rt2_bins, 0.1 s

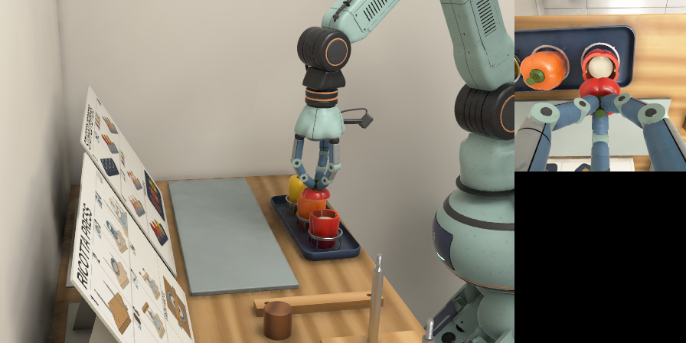R 354 199 141, 0 0 -100, 34 94 0, 5, tips 0 -10 146, 9 5 146, -10 6 146. Camera 482 1495 616, -1 -94 -33, -100 0 2

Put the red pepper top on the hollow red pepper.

0 128 128 128 128 128 128 255 128 128 128 128 128 128 128 128 128
